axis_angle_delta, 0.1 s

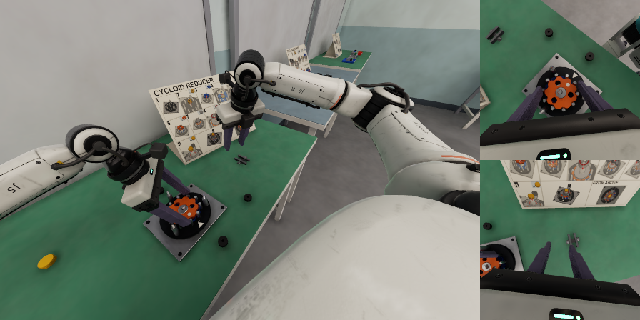R 516 -301 129, 30 -2 -95, -8 -100 0, 47. L 433 -71 61, -14 -36 -92, -93 38 -1, 92. Base. Camera 137 -49 464, 60 -44 -67, -59 -81 0

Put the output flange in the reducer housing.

right position: -0.1 0.3 0.4; rotation: -0.27 -0.36 0.89 0.6
left position: 0.0 0.0 0.6; rotation: 0.01 0.01 1.00 0.2
base: 0.0 0.0 0.0
